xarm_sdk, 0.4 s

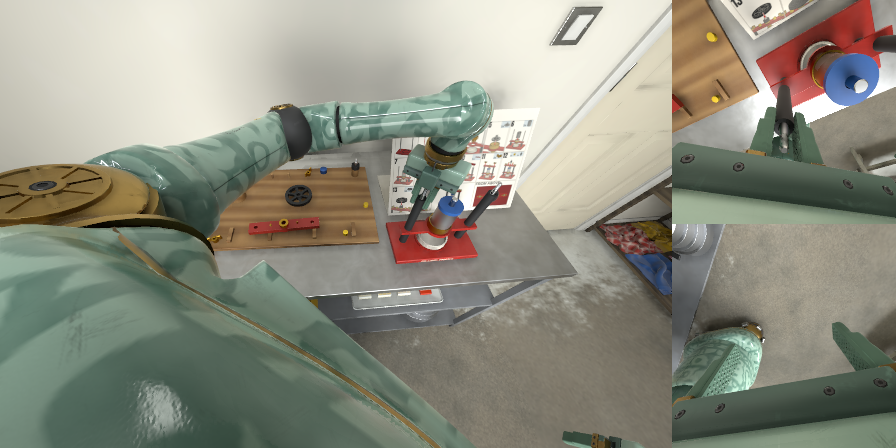R 351 -449 753, 0 0 -100, 0 -100 0, 110. L 507 117 995, 0 0 -100, 8 -100 0, 20. Base. Head 40 55. Camera 112 46 1392, 44 37 -82, 64 -77 0
right.set_servo_cartesian([351.2, -448.9, 753.0, -179.9, 0.3, 0.0])
right.set_gripper_position(850)
left.set_servo_cartesian([507.3, 117.2, 995.2, -179.9, 0.1, 4.6])
left.set_gripper_position(157)
base.move(0.0, 0.0, 0.0)
head.move(39.8, 54.7)

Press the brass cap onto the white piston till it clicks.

right.set_servo_cartesian([351.2, -448.6, 753.3, -179.9, 0.3, 0.0])
left.set_servo_cartesian([507.3, 117.7, 994.6, -179.8, 0.2, 4.6])
left.set_gripper_position(312)
base.move(0.1, -0.2, 0.0)
